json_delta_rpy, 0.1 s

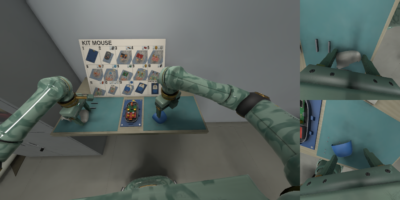R 438 -117 57, 0 0 -100, 52 -85 1, 82. L 469 305 24, 0 0 -100, -99 14 0, 76. Base. Head -6 51. Camera 166 -8 487, 63 -7 -77, -11 -99 0

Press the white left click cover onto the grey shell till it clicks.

{"left": {"position": {"x": 2.2, "y": -10.9, "z": 5.3}, "rotation": {"roll": 0.0, "pitch": 0.0, "yaw": 7.6}, "grip": 0.68}}
